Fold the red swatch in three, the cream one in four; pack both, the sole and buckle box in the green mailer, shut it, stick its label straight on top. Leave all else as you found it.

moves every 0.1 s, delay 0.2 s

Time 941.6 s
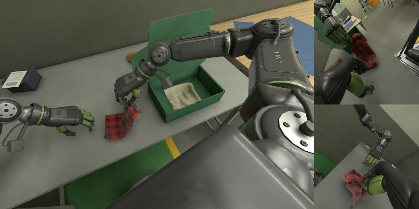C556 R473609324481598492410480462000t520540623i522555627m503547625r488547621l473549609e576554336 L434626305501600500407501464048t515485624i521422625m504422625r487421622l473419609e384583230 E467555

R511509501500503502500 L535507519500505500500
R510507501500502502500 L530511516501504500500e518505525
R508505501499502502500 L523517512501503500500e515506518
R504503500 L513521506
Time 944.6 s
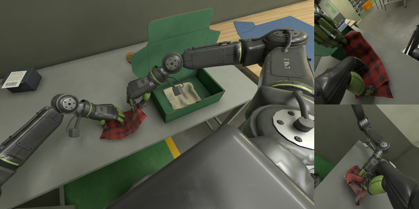C556 R479615325477597492409475467000t520540623i522555627m503546625r488547621l473549609e583556332 L452642316501600501404501472043t515483625i521425625m504426625r488426622l473425609e397591244 E467555

Li500505500m500505500r500505500l500505500
L499503498t500496500i500505500m500505500r500505500l500505500
Li500505500m500505500r500505500l500505500
Lt500496500i500505500m500505500r500505500l500505500
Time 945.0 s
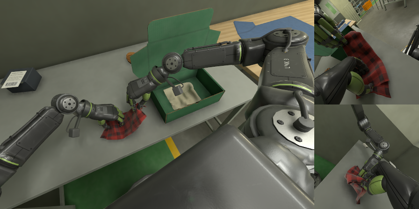C556 R478615325477597492409475467000t520540623i522555627m502546625r488547621l473549609e583556332 L452642316502600501404502472034t515478624i521428625m504431625r488431622l472431609e397591244 E467555

Rm503489493 Lt500496500i500505500m500505500r500505500l500505500
Lt500495500i500506500m500506500r500505500l500505500
Lt500495500i500506500m500506500r500505500l500505500
Lt500495500i500506500m500506500r500505500l500505500
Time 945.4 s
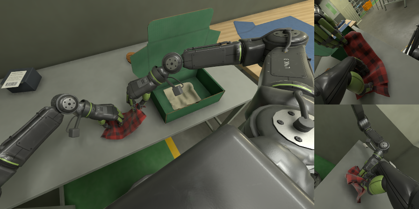C556 R478615325477597492409475467000t520540623i522555627m503547625r488547621l473549609e583556332 L452642316502600501404502472027t515475624i521432626m504434626r488437622l472436609e397591244 E467555

Lt500495500i500506500m500506500r500505500l500505500
Lt500495500i500507499m500507499r500505500l500505500
Lt500495500i500507499m500502499r500505500l500505500
Lt500494500i500507499r500505500l500505500
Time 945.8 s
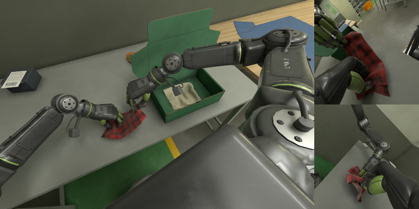C556 R478615325477597491409475467000t520540623i522555627m503547626r488547621l473549609e583557332 L452642316502600501404502472016t515470625i521438626m504439626r487443622l472443609e397591244 E467555

Lt500494500i500506500r500506500l500505500
Lt501493500i500501500r500506500l501505500
Lt501493500i500501499r500505500
Lt501492499
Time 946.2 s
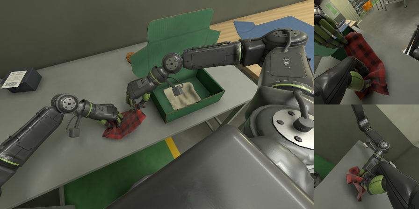C556 R478615325477597491409475467000t520540623i522555627m503547626r488547621l473549609e583557332 L452642316502600501404502472011t514465625i521440627m504439625r487450622l472449609e397591244 E467555

Lt501491499l500501500
Lt500491499
Lr500501499
Lt501490496i499506498m500503499r500494499l500493500
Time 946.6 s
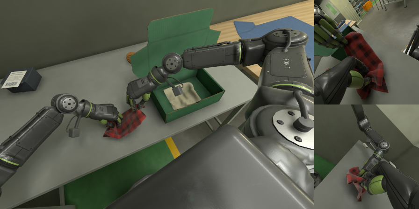C556 R478615325477597491409475467000t520540623i522555627m503547626r488547621l473549609e583557332 L452642316502600501404502472006t514460625i521439626m504439626r487452622l472451609e397591244 E467555

Lt504475488i499515495m500508497
Lt506463478i499522491m500512495
Lt507461476i499523490m501513495
L498504498
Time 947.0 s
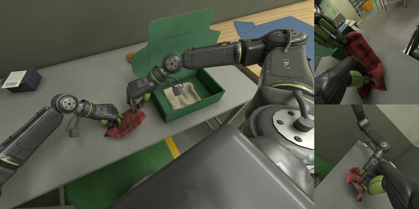C556 R478615325477597491409475467000t520540623i522555627m503547626r488547621l473549609e583557332 L452642316502600501404502472000t515455624i523441626m504439625r487446621l472444609e397591244 E467555

L498504499
hold
R500498499 L498504499t509463477
L498504500
